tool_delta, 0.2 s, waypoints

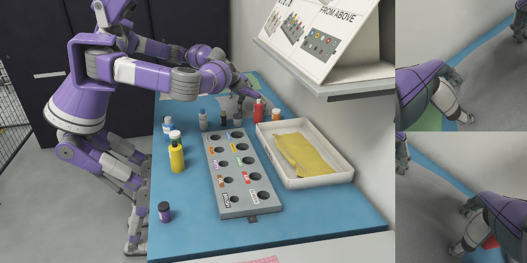R 182 582 1089, 1 100 -1, 99 -1 12, 71, tips 14 4 125, 21 90 125, 4 90 125, -13 90 122. L 159 582 1269, 1 100 1, -99 1 -13, 71, tips 15 -3 125, 21 -90 126, 4 -90 125, -13 -90 122. Base. Camera 597, -4 52 85, 100 8 0

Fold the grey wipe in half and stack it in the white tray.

R500500504499500500482t501505500i500495500m500495500r500496500 L500500505502500500483t500495500i500504500m500505500r500505500 B500500500
